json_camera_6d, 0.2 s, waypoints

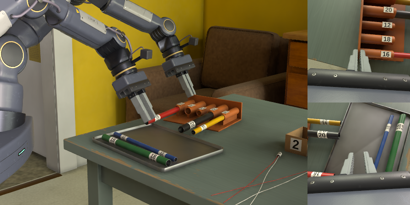R -14 36 1366, 47 88 -6, -45 18 -88, 22. L 118 -31 1652, 40 91 -5, -58 21 -78, 5. Camera 1236, 0 -97 -26
{"right": {"position": [-0.014, 0.036, 1.366], "rotation": [0.764, -0.435, -0.477, -0.446, 0.180, -0.877], "gripper": 0.022}, "left": {"position": [0.118, -0.031, 1.652], "rotation": [0.706, -0.345, -0.619, -0.584, 0.212, -0.784], "gripper": 0.005}}

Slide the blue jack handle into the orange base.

{"right": {"position": [-0.024, 0.046, 1.339], "rotation": [0.636, -0.457, -0.622, -0.630, 0.158, -0.760], "gripper": 0.022}, "left": {"position": [0.118, -0.029, 1.651], "rotation": [0.706, -0.343, -0.619, -0.586, 0.209, -0.783], "gripper": 0.000}}
